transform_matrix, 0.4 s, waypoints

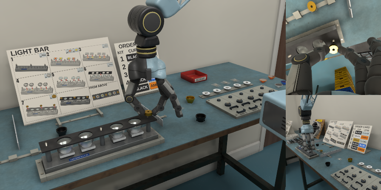R 470 403 918, 0 1 -100, -25 -97 -1, 19, tips 0 -22 175, 30 95 176, 0 20 178, -30 95 176. Base. Camera -289 663 1308, 88 -28 -39, -32 -95 -4
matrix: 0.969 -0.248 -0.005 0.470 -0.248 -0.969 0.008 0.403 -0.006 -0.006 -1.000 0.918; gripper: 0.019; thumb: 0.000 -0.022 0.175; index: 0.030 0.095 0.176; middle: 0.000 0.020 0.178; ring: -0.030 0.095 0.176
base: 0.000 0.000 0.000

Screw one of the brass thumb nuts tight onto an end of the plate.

matrix: 0.969 -0.249 -0.005 0.483 -0.249 -0.969 0.008 0.399 -0.007 -0.006 -1.000 0.911; gripper: 0.004; thumb: 0.000 -0.007 0.169; index: 0.030 0.095 0.175; middle: 0.000 -0.005 0.167; ring: -0.030 0.094 0.176
